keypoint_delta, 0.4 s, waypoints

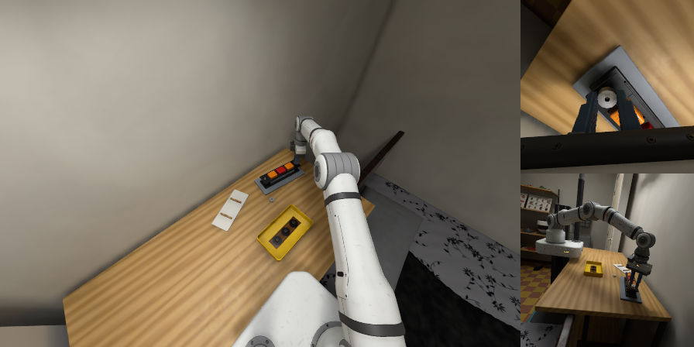R 195 669 658, 0 100 -1, -2 -1 -100, 24. Base. Head 45 50. Camera 1633, 0 77 64, 100 0 0

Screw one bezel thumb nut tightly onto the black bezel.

R500500501530500480470501520 B500500500
